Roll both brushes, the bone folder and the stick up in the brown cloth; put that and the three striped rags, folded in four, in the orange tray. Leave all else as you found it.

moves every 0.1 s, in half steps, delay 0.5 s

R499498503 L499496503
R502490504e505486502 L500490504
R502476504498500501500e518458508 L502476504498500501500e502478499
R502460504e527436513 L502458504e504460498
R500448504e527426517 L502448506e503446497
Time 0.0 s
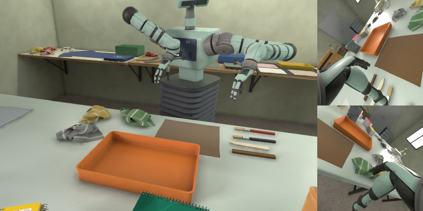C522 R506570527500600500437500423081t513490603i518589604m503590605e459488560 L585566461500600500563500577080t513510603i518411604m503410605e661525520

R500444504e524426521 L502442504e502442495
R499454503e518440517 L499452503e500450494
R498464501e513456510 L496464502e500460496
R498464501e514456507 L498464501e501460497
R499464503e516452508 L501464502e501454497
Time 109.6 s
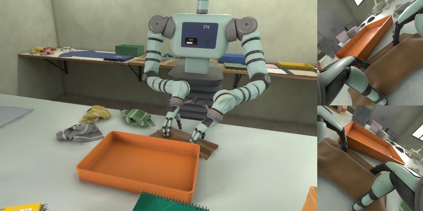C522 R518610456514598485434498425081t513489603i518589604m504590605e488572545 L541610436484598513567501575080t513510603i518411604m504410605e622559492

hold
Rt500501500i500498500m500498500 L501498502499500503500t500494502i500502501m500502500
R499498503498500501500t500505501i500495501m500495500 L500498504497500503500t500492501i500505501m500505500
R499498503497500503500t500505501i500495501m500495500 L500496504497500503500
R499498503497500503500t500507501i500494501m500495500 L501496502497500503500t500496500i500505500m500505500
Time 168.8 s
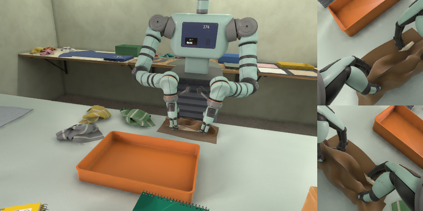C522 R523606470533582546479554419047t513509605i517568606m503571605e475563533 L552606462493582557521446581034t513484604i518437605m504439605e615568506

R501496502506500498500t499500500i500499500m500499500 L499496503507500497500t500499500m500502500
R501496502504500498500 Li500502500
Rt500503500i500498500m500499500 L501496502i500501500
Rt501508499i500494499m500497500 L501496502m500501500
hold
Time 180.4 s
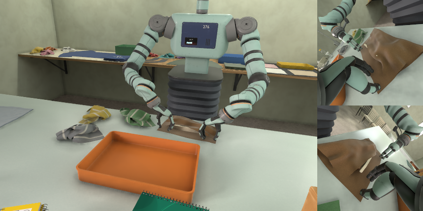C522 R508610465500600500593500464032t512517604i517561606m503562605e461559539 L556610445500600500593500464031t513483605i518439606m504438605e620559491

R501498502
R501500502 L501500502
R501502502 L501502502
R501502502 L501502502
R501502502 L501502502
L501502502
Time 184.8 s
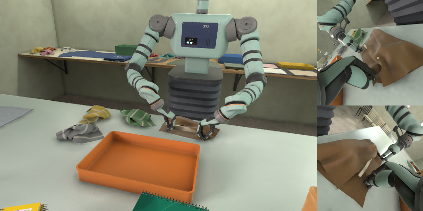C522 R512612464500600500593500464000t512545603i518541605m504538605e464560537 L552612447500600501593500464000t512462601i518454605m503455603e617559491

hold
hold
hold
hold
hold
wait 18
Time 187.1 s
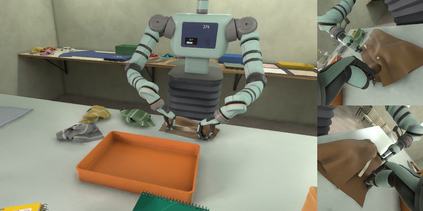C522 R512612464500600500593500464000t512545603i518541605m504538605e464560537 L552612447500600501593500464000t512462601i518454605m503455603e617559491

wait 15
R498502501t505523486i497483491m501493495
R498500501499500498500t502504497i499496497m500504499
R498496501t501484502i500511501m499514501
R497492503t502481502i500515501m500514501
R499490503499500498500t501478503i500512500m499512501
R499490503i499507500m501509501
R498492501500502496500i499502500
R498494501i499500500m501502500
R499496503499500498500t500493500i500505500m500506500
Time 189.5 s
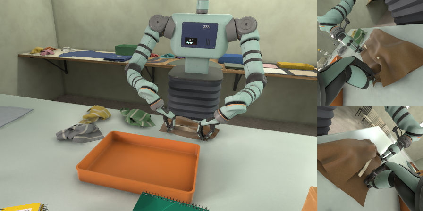C522 R512612464501600499593499464000t512546602i519542605m503540604e464560537 L552612447500600501593500464000t512462601i518454605m503455603e617559491

R497498503t500492500i500507500m500507500
R494498502499500498500
R494498502
R495498504499500498500
R495498504498500496500m500501500
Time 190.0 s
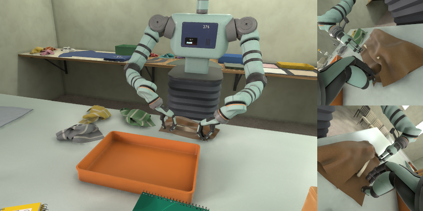C522 R512610464504600499593497463019t513524605i518556605m504555605e462560538 L552612447500600501593500464000t512462601i517454605m503455603e617559491

R494498502
R494498502
hold
R497496503
hold
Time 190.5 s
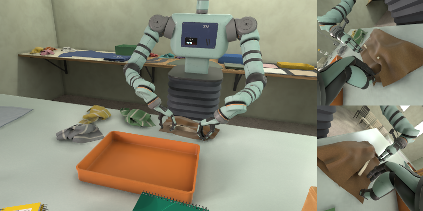C522 R510610465505600499593495463033t513516605i518563605m504562605e462560539 L552612447500600501593500464000t512462601i517454605m503455603e618559491

hold
R500498500
hold
hold
hold
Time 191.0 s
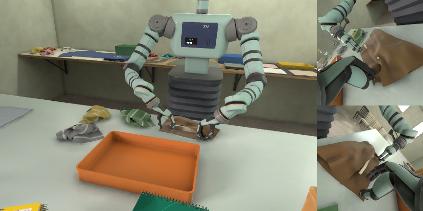C522 R509610465506600498593494463034t513516605i518563605m503563605e461560540 L552612447500600501593500464000t512462601i517454605m503455603e618559491

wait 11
Lt505476487
hold
hold
hold
Lt505476486m501508496
Li499521489
hold
hold
hold
hold
hold
hold
R502500499
hold
R502500499
R502500499498500501500
hold
R501500502
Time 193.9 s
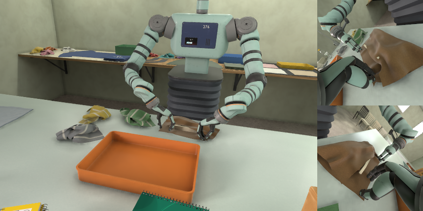C522 R509610465506600498593494463034t513516605i518563605m503563605e461560540 L552612447500600501593500464000t512462602i517454605m502455604e618559491

hold
hold
hold
hold
hold
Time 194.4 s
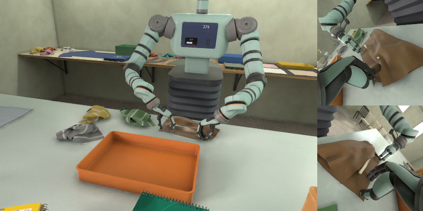C522 R509611465506600497593494463034t513516605i518563605m503563605e461560540 L552612447500600501593500464000t512462602i517454605m502455604e618559491

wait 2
R502498499
R502500499
hold
R501500502
R501502502
Rt500501500i500499500
Rt500504500i500497500m500499500
R502502499t501515497i500490498m500495499
Rt500501500i500499500m500498500
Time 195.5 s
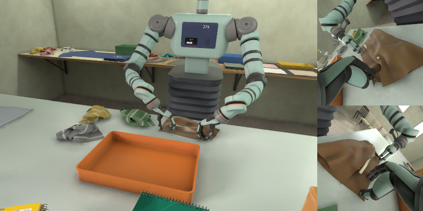C522 R510611465506600497593494463034t513516605i518563605m503563605e462561540 L552612447500600501593500464000t512462602i517454605m502455604e618559491

R504502500t501509498i500493499m500496499
Rt500498501i500500501m500499501
R503500501t500501500i500498500m500499500
R504500500t501513496i499491497m500495498
Rt503525489i499482493m500490496
R502502499t503527488i499482493m500489497
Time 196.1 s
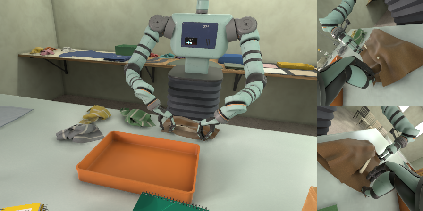C522 R510612465506600497593494463022t513524603i518557605m504560605e462561540 L552612447500600501593500464000t512462602i517454605m502455604e617559491

R502500499t502517492m500492498
R504498500t501507498i500492497m500497500
Rt500487507i501503503m500502504
R503498501t500489506m500501503
R502498499t500492504i501501502m500499502
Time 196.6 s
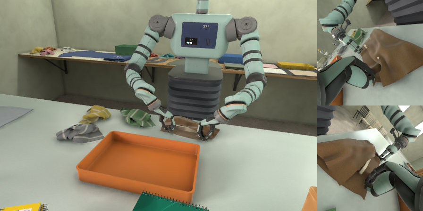C522 R511612464506600497593494463000t514539599i517546602m504552602e463561539 L552612447500600501593500464000t512462602i517454605m502455604e617559491

R502500499t500500502i501498501m500497501
R503502501i501497501m500496501
R503504501t500501501i500496500m500495500
Rt500503501i500494500m500495500
Rt500504501i500494499m500495500
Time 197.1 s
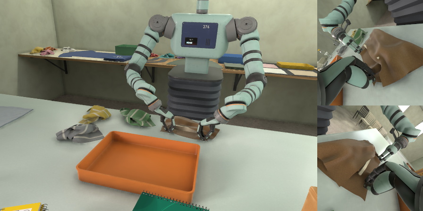C522 R512612464506600497593493463001t513535603i517547605m503549605e463561539 L552612447500600501593500464000t512462602i517454605m502455604e617559491

Rt500505500i500494498m500495500
Rt501512496i499491497m500496498
Rt503526489i497482492m501491495
Rt505536480i496476487m501488493
Rt506535480i496476486
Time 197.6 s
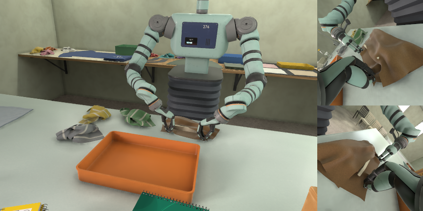C522 R512612464506600497593493463000t513536605i518544606m503543606e463561539 L552612447500600501593500464000t512462602i517454605m502455604e617559491

hold
hold
Rt506532481i497480488
hold
hold
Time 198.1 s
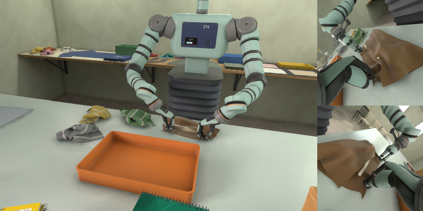C522 R512612464506600497593494463000t511540604i518540605m504538605e463561539 L552612447500600501593500464000t512462602i517454605m502455604e617559491

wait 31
R500494500 L500494500
R499486498 L500486500497502499500
R498480496501498502500 L499480498
R498480496 L501480497
R501484491501498502500 L500484496500498500500
R500488485500496500500t501497501i500503501m500503501 L499486492500496500500
R497488477500494500500t501495501 L498490486500494500500
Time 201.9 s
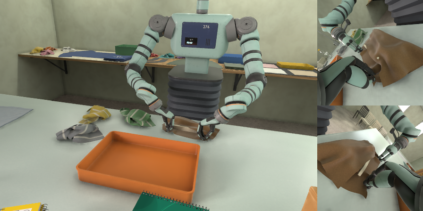C522 R512612464506600497593494463000t512541604i518539604m504538605e463561539 L552611447500600501593500464000t512462602i517453605m502455604e618559491

R495490472501494502500m500503500 L499492481500492500500
R496492469501492502500t501497500 L499492481498492501500
R496492469501492502500t501505497i499494498m500499499 L501492480498492501500
R496492469500492500500m499499500 L501492480500492500500
R495494472498492501500t501501499i500497499m499501501 L499492483500492500500
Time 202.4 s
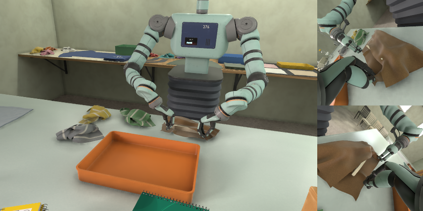C522 R512608461505600498594495465000t512541604i518540605m504539605e463559535 L552607445501600500593499464000t512462602i517453605m502455604e618558490

R498494479498494501500t501498500i500498500 L499494487500494500500
R498494486i500499500m500502501 L499496492498496501500
R500496494501498502500t501499500 L500496496
hold
R501498502t501501499i500498499
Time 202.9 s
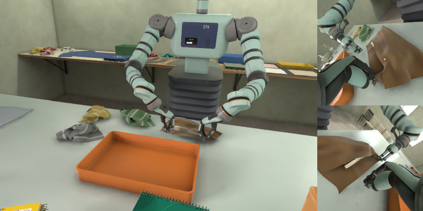C522 R510606452504600500596496472000t512540603i519543606m503540605e466554525 L552606439500600500596500471000t512462602i517453605m502455604e617556487

Rm499501500
hold
Ri500499500
hold
Rt500500499
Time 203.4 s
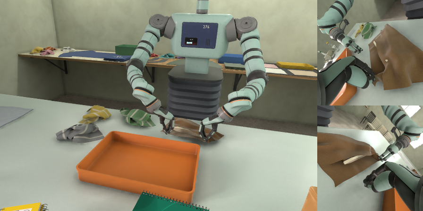C522 R510606448504600500597496476000t512538603i519543606m503541605e469552521 L551606436500600499597500474000t512462602i517453605m502455604e616555487

hold
hold
hold
hold
Rt500501500
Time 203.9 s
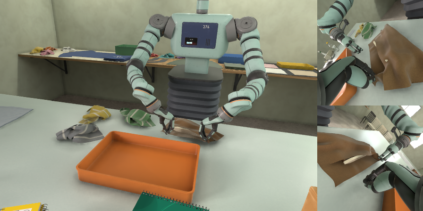C522 R510606448503600500597497476000t512539602i520543606m502541605e469552521 L551606436500600499597500474000t512462602i517453605m502455604e616555487

hold
Rm501500500
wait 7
Rt501500500
hold
hold
hold
hold
hold
hold
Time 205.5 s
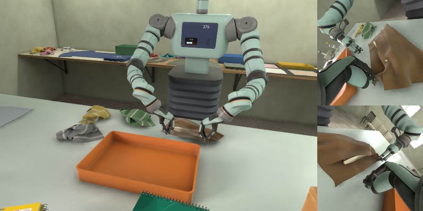C522 R510606448503600500597497476000t512538602i520542606m503541605e469552521 L551606436500600499597500474000t512462602i517453605m502455604e616555487

hold
hold
hold
hold
hold
hold
hold
hold
Rt500500499
hold
hold
hold
Rt500501500
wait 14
R502494504500502500500t500499500i500501500m500501500
R501494508498504501500t500492502i501507502m499508502
R502494510498506501500t500480502i502518502m499515501
R503492512500508500500t500475501i501525501m500522500
R503492512500508500500i499520499m501518499
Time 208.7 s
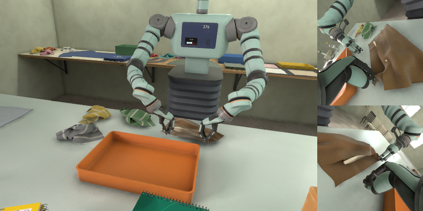C522 R510606448503600500597497476000t512538602i520542606m503541605e469552521 L551606436500600499597500474000t512462602i517453605m502455604e616555487

R503494514501508502500t500490500
R506494515501508502500i498505498
R506494515500508500500t501499500i499501499m500501500
R503494514500508500500t501500500
R503496514500508500500t501501500
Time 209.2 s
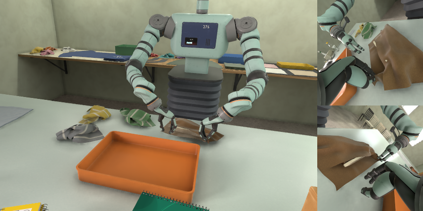C522 R510605450503600499596497471029t511518604i521560608m502559606e467553524 L551606436500600499597500474000t512462602i517453605m502455604e616555487

R503498514500508500500i499499500
R504500516500508500500t501501501
R504504516500508500500
R504506516500508500500
R504508516500508500500
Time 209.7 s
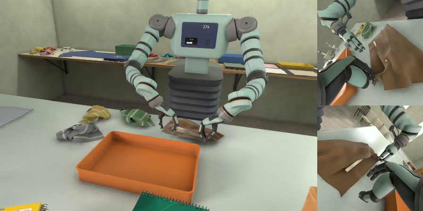C522 R511604453502600499593498463042t512512604i519567606m503566605e464555528 L551606436500600499597500474000t512462602i517453605m502455604e616555487

R505508517500508500500
R504508516500506500500
R505508513500506500500
R505506511
R503502507500502500500
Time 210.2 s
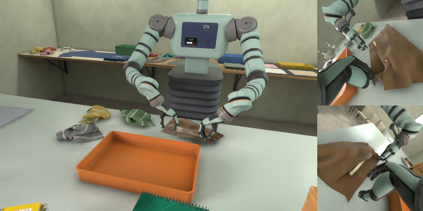C522 R512606457502600499590498456041t513513605i518566606m503566605e463557532 L551606436500600499597500474000t512462602i517453605m502455604e616555487

R502500504
hold
hold
hold
hold
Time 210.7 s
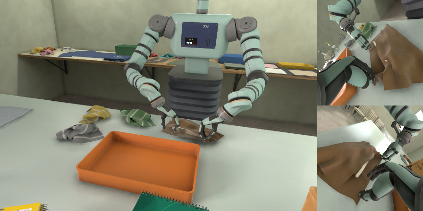C522 R513609460502600499587498451041t513513605i518566606m503566605e463560536 L551606436500600499597500474000t512462602i517453605m502455604e616555487

hold
hold
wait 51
R499498503
R499500503
R501502502
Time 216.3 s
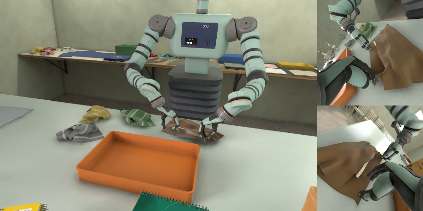C522 R513609460502600499587498451041t513513605i518566606m503566605e463560537 L551606436500600499597500474000t512462602i517453605m502455604e616555487

R501504502
hold
R499502503
R499502503
R501502502
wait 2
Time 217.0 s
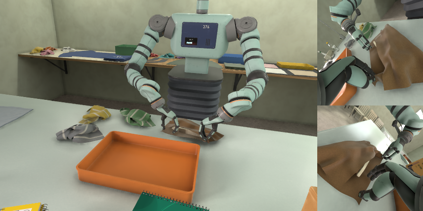C522 R513610461502600499587498451041t513513605i518566606m503566605e463560537 L551606436500600499597500474000t512462602i517453605m502455604e616555487

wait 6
R501500502
R501502502
R501502502
R501502502
R501504502
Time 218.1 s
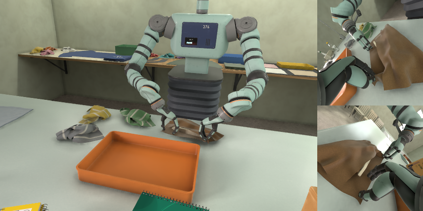C522 R513611461502600499587498451041t513513605i518566606m503566605e464560537 L551606436500600499597500474000t512462602i517453605m502455604e616555487

hold
Rt500501500
Rt500503500i500498500m500498500
R501502502t501513498i500491498m500496499
Rt502526494i499483496m500491498
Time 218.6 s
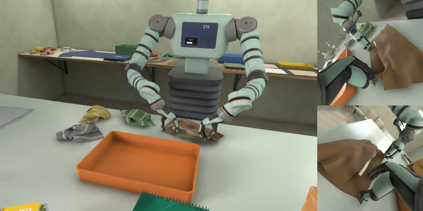C522 R513612461502600499587498451041t513513605i518566606m503566605e464560537 L551606437500600499597500474000t512462602i517453605m502455604e616555487

Rt503532489i499479494m501489497
Rt502519494i500487497
R503500501t498482504i501512503m500505502
Rt498474507i501516504
R499496503t498472505i501517503
Rt499484502i500513501
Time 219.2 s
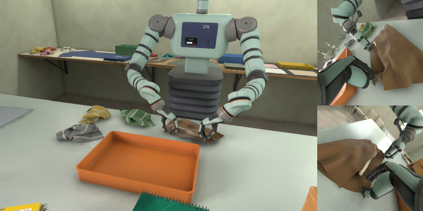C522 R513612461501600499587498451015t514529602i517554603m503560604e464560537 L551606436500600499597500474000t512462602i517453605m502455604e616555486

Rt499489500i500503500
Rt500492500i500497500
Ri500495500
Rt500494501
hold
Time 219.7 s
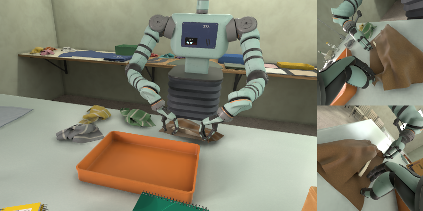C522 R514612461502600499587498451033t513517604i518565606m503562605e464560537 L552606437500600499597500474000t512462602i517453605m502455604e616555487

hold
Rt500495501
Rt500496501
hold
R499502503
R501504502t500496500
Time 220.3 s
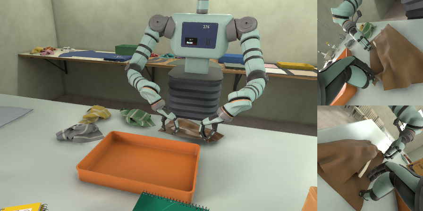C522 R514612460502600499587498451035t513515605i518563606m503562605e464560537 L551606437500600499597500474000t512462602i517453605m502455604e616555487

Rt500497500
R501504502
R502504499
Rt500499500
R503504501
R503504501t500501500
hold
Rt500503500
R501502502
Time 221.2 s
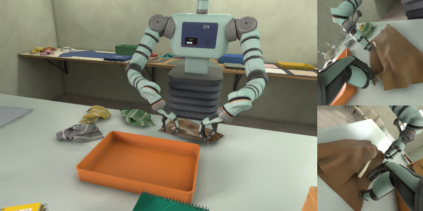C522 R514612460501600499587498451036t513514605i518563605m503562605e465560536 L551606437500600499597500474000t512462602i517453605m502455604e616555486

Rt500504500
hold
Rt501504500
hold
Rt501504500
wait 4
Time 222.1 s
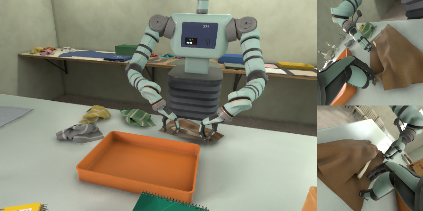C522 R514612460501600499587498451034t512516605i518563605m503562605e465560536 L551606437500600499597500474000t512462602i517453605m502455604e616555486

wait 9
Rt502502499
hold
hold
hold
hold
Rt500499501i500499500
hold
hold
hold
Rt500498501
hold
hold
Rt500497500
hold
hold
Rt499497500
hold
Rt499496501
hold
hold
hold
hold
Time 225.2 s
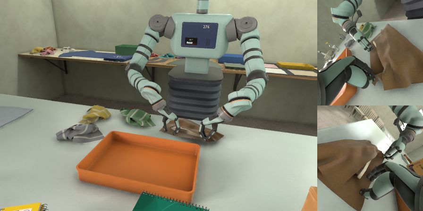C522 R515612460502600499587498451032t513517605i518561605m503562605e465560536 L552606436500600499597500474000t512462602i517453605m502455604e616555486

hold
hold
hold
Rt499496500
hold
hold
hold
Rt500497500
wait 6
Rt500498501
hold
hold
R498500501
hold
hold
R499498503t500498500
hold
Rt500499500
R501500502
hold
hold
hold
Rt501500500
hold
hold
hold
Rt500501500
hold
hold
hold
Rt501501499
hold
hold
hold
hold
Rt500501501i500501500
Rm500499500
hold
hold
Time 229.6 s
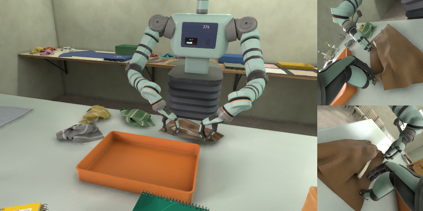C522 R514612460502600499587498451033t513517604i518561605m503562605e465560536 L551606436500600499597500474000t512462602i517453605m502455604e616555487

hold
hold
hold
Rm500501500
hold
hold
Rt499500500
hold
hold
hold
Rt500499500
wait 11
Rt499499500
hold
hold
hold
hold
hold
hold
Rt499500500
hold
hold
hold
hold
hold
hold
hold
Rt500500501
hold
hold
hold
Rt500499500
hold
hold
Rt500499499
hold
Rt500496499i500502500m500502500
R499496503t500495500i500503500m500503500
R499492503t500494500
R499490503t500497500
R499488503t500500501
R497488503
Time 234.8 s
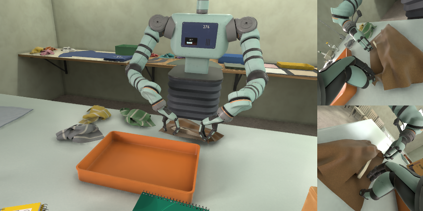C522 R514612460502600499587498451033t513517604i518562605m503562605e465560536 L551606436500600499597500474000t512462602i517453605m502455604e616555486

R495492504t500501500
R495494504t500501500
R493494505
R490496508
R490498508
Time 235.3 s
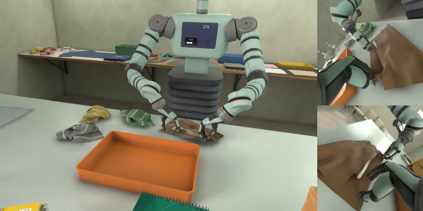C522 R514611460502600499587498451041t513512604i518565605m503565605e464560537 L551606436500600499597500474000t512462602i517453605m502455604e616555487

R492498508
R494496507
hold
hold
hold
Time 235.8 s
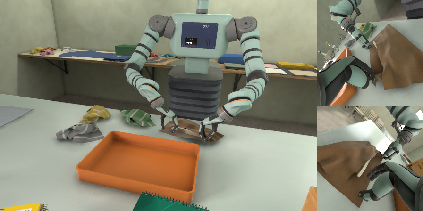C522 R512609461502600499587498451040t513513605i518565605m503565605e462560538 L551606436500600499597500474000t512462602i517453605m502455604e616555487

hold
hold
hold
hold
hold
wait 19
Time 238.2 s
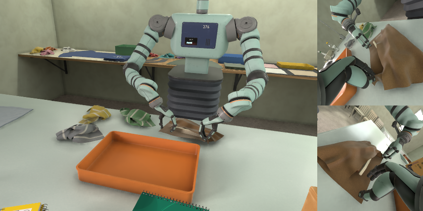C522 R511609462502600499587498451040t513513605i518565605m503565605e461560539 L551606436500600499597500474000t512462602i517453605m502455604e616555487

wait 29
R499498503
R500500500
R500502500
R500502500
R501502502
R501500502
R500500500
R500500500501500502500
hold
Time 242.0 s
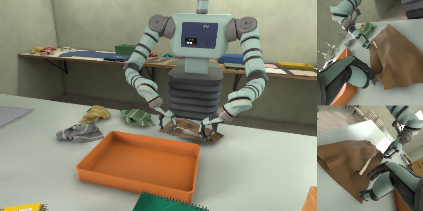C522 R511610462502600499587498451040t513513605i518565605m503565605e461560539 L551606436500600499597500474000t512462602i517453605m502455604e616555487

hold
hold
hold
hold
hold
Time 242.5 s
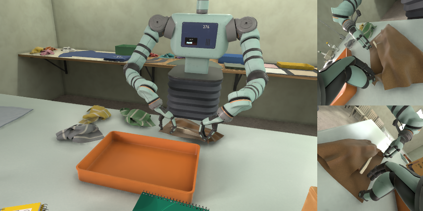C522 R510611462501600499587499451040t513513605i518565605m503565605e462560538 L551606436500600499597500474000t512462602i517453605m502455604e616555487

R501498502
hold
R501500502
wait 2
R501498502
R503500501t500503500i500498500m500499500
R504500500t501512498i500492499m500496499
R504500500t500504500i500496500m500496500
R504502498t501510498i500493499m500496499
R504500498t502520494i499487496m500492498
R504500500t503531488i499480493m500489497
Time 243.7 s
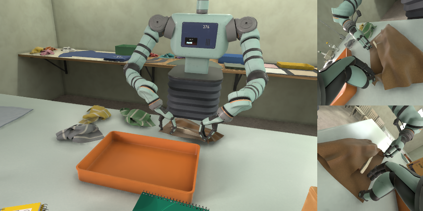C522 R511612462501600499587499451040t513513605i518565605m503565605e462560538 L551606436500600499597500474000t512462602i517453605m502455604e616555487

R506498500t502526489i499483494m500489497
R506498498t501514494m500492498
R504500498t501512495i500487496m500494499
R504500500
R504500500t501514493i500485495m500496500
